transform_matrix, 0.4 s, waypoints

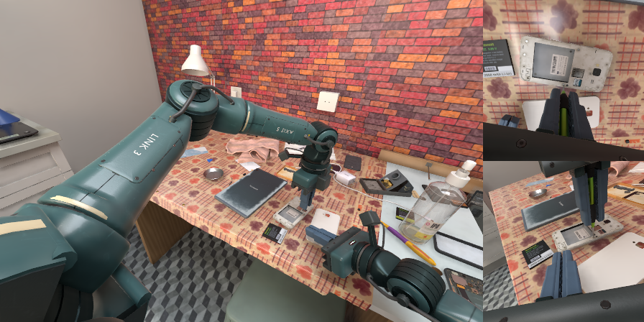R 487 103 47, 37 86 -34, 92 -40 0, 1. L 567 149 58, 1 0 -100, 97 -24 1, 11. Base. Head 35 30. Camera 102 52 455, 71 49 -51, 57 -82 0
right matrix: 0.137 0.918 0.373 0.487 0.314 -0.397 0.863 0.103 0.940 -0.001 -0.342 0.047; gripper: 0.001
left matrix: 0.240 0.971 0.014 0.567 0.971 -0.240 -0.002 0.149 0.002 0.014 -1.000 0.058; gripper: 0.011
base: 0.000 0.000 0.000
head: 0.611 0.532

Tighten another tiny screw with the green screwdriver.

right matrix: 0.138 0.918 0.372 0.487 0.314 -0.397 0.862 0.103 0.939 -0.002 -0.343 0.046; gripper: 0.000
left matrix: 0.921 0.389 0.007 0.567 0.389 -0.921 -0.002 0.150 0.006 0.005 -1.000 0.052; gripper: 0.000
